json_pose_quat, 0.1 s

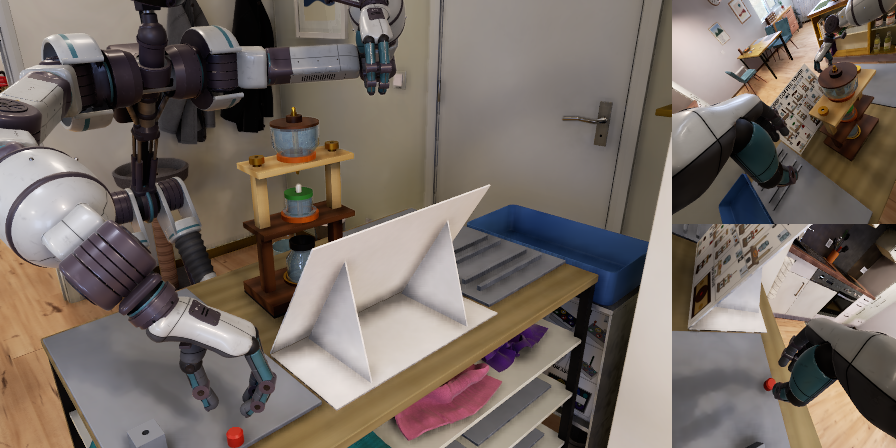R 982 -311 88, 0 0 -100, 63 78 0, 32, tips 22 32 153, 30 84 155, 6 84 155. L 651 282 423, 0 0 -100, -86 50 0, 59, tips 21 -18 153, 34 -98 154, 9 -98 154. Base. Camera 1548 -568 588, -72 58 -38, 64 77 -3
{"right": {"position": [0.982, -0.311, 0.088], "rotation": [0.003, -0.334, -0.942, -0.001], "gripper": 0.032, "thumb": [0.022, 0.032, 0.153], "index": [0.030, 0.084, 0.155], "middle": [0.006, 0.084, 0.155]}, "left": {"position": [0.651, 0.282, 0.423], "rotation": [0.001, -0.498, 0.867, 0.001], "gripper": 0.059, "thumb": [0.021, -0.018, 0.153], "index": [0.034, -0.098, 0.154], "middle": [0.009, -0.098, 0.154]}, "base": [0.000, 0.000, 0.000]}

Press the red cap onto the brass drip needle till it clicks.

{"right": {"position": [0.983, -0.310, 0.067], "rotation": [0.003, -0.339, -0.941, -0.001], "gripper": 0.031, "thumb": [0.021, 0.032, 0.153], "middle": [0.006, 0.084, 0.154]}, "left": {"gripper": 0.060}}
